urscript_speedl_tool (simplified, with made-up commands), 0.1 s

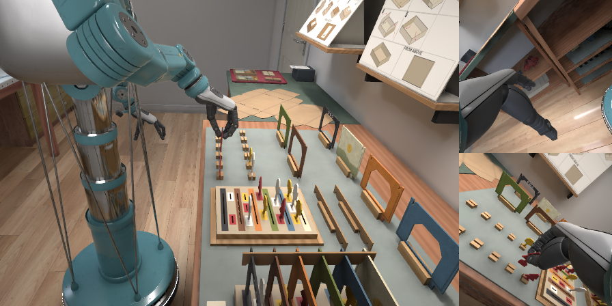R -2 351 740, 6 100 1, 100 -6 5, 1, tips 15 39 124, 21 54 125, 4 55 125. L -327 599 1178, -1 100 0, -98 -1 -21, 96, tips 15 12 123, 21 -106 124, 4 -106 125. Base. Camera 1317, 3 49 87, 100 -5 0

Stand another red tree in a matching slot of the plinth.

right: speedl(in_tool([-0.192, 0.056, -0.102, -0.04, -0.23, -0.09]), a=5)
right: rq_move(255)
right: set_thumb([0.000, 0.000, 0.000])
right: set_index([0.000, 0.000, 0.000])
right: set_middle([0.000, 0.000, 0.000])
left: speedl(in_tool([0.000, 0.000, 0.000, 0.00, 0.00, 0.00]), a=5)
left: rq_move(0)
left: set_thumb([0.000, 0.000, 0.000])
left: set_index([0.000, 0.000, 0.000])
left: set_middle([0.000, 0.000, 0.000])
set_base([0.000, 0.000, 0.00])
